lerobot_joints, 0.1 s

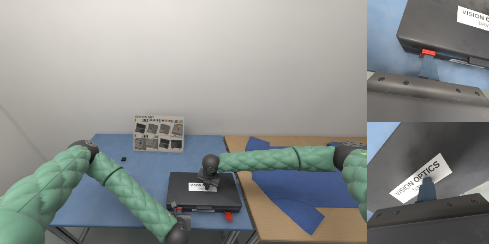R joints 73 42 -106 117 -115 72 -75, 595 -123 96, 0 0 -100, -42 -91 0, 0. L joints 70 24 -129 129 5 -95 -54, 477 30 61, 70 0 -71, 1 -100 0, 0. Torso joints 860. Base. Camera 150 0 839, 83 2 -55, 2 -100 0
{"right_j1.pos": 73.2, "right_j2.pos": 42.2, "right_j3.pos": -106.1, "right_j4.pos": 116.6, "right_j5.pos": -114.9, "right_j6.pos": 72.2, "right_j7.pos": -74.7, "right_grip.pos": 0, "left_j1.pos": 69.8, "left_j2.pos": 24.1, "left_j3.pos": -129.5, "left_j4.pos": 128.9, "left_j5.pos": 5.3, "left_j6.pos": -95.3, "left_j7.pos": -53.6, "left_grip.pos": 0, "t1.pos": 859.9, "forward.pos": 0.0, "left.pos": 0.0, "turn_left.pos": 0.0}

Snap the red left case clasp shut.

{"right_j1.pos": 73.1, "right_j2.pos": 42.1, "right_j3.pos": -106.2, "right_j4.pos": 116.5, "right_j5.pos": -115.1, "right_j6.pos": 72.0, "right_j7.pos": -74.7, "right_grip.pos": 0, "left_j1.pos": 69.4, "left_j2.pos": 23.7, "left_j3.pos": -129.6, "left_j4.pos": 129.0, "left_j5.pos": 4.7, "left_j6.pos": -96.3, "left_j7.pos": -53.3, "left_grip.pos": 0, "t1.pos": 859.5, "forward.pos": 0.1, "left.pos": -0.1, "turn_left.pos": 0.0}
